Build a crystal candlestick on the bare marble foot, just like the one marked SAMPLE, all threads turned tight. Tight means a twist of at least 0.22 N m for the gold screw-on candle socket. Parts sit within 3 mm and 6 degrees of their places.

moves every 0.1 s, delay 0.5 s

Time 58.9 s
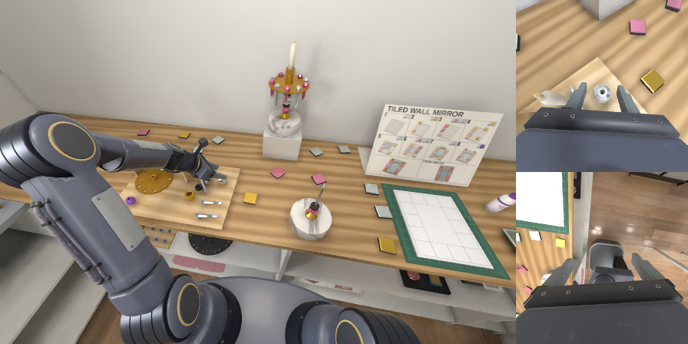C549 R624580249500600500507500400110e572547197 L462646377552576538559499420057e423546300 E508549

L500523499
L500520499500501500500
L499512499
L499504499
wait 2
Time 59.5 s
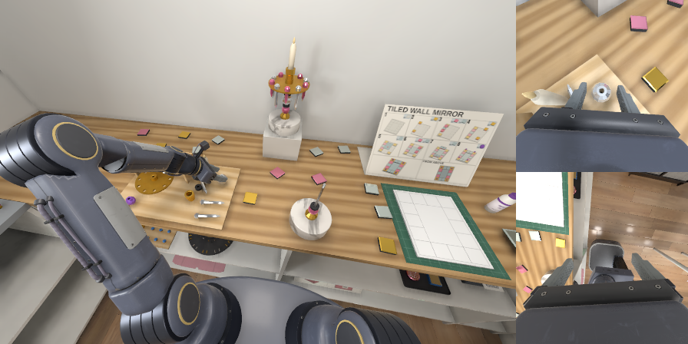C549 R624580249500600500507500400110e572547197 L463652377552577538559501419057e421549304 E508549

L500499499500500500481
hold
hold
hold
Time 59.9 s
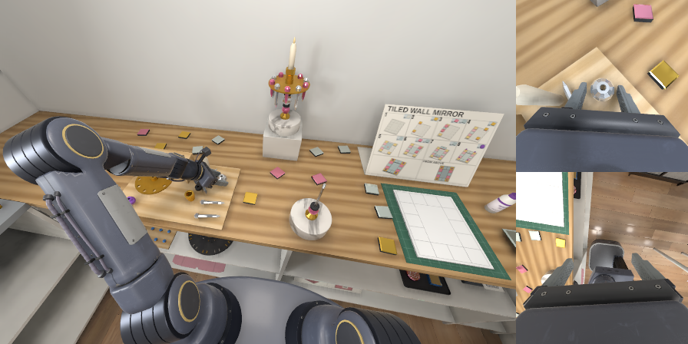C549 R624580249500600500507500400110e572547197 L462657377552577538558500419057e420551306 E508549

hold
hold
hold
L500499500500500500495
hold
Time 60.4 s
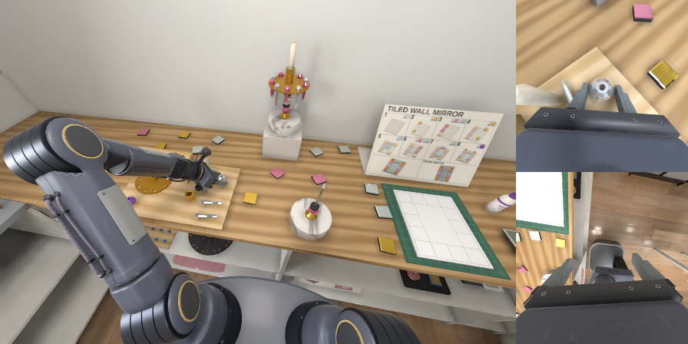C549 R624580249500600500507500400110e572547197 L462656377552577538558500419042e420551306 E508549

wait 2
L500489499
L500477499
L503468498500501500500
L508465495500502500500
L522467488500506500500
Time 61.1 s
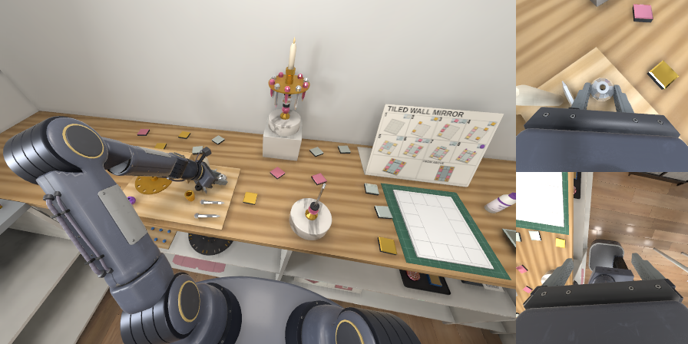C549 R624580249500600500507500400110e572547197 L463656377552577537558500419042e420551306 E508549

L537469480500509500500
L546471475500512500500
L551469472500513499500
L552469471500513499500
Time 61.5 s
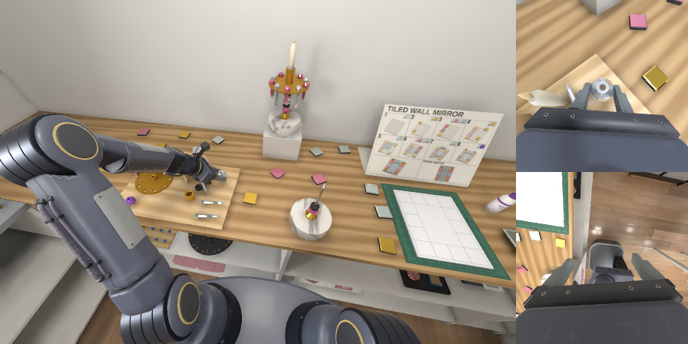C549 R624580249500600500507500400110e572547197 L464646376552577537557500418042e424545299 E508549

L552468471500514500500
L550468472500514500500
L552467472500514499500
L551468472500513499500
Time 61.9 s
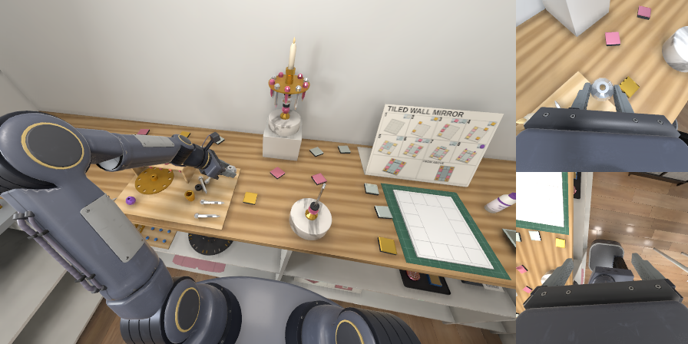C549 R624580249500600500507500400110e572547197 L480633368557577529545500411042e428539291 E508549

L551469472500513500500
L551468471500514500500e516497501
L551467471500514500500e519497504
L551468471500513499500e520499507
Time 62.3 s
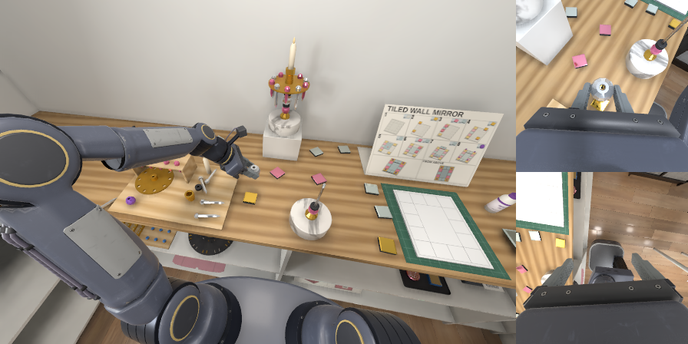C549 R624580249500600500507500400110e572547197 L503619355562577517526500403042e432536286 E508549

L548471473500512499500
L541476477500511499500
L529484483500508499500
L517498490499505499500
